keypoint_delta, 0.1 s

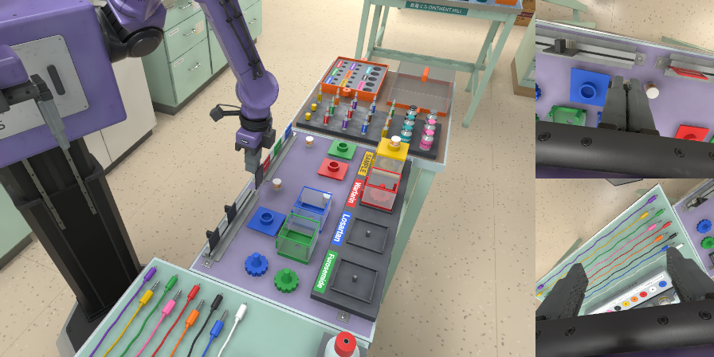R -317 294 368, 0 100 0, 76 0 65, 94. L -36 582 683, -7 100 3, 40 0 92, 7. Base. Camera 704, 0 68 74, 100 0 0

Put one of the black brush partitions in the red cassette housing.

R502500500 L577479491499500501504501513
